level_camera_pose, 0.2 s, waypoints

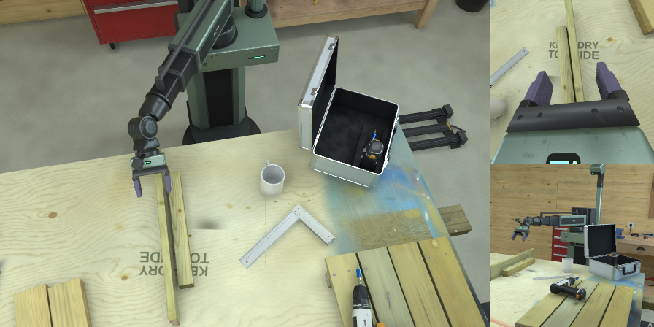R -262 1115 555, 15 62 -77, -98 0 -19, 75. Base. Camera 2155, 0 87 50, 100 -1 0
R435779389515562423402500481075 B500500500

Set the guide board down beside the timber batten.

done
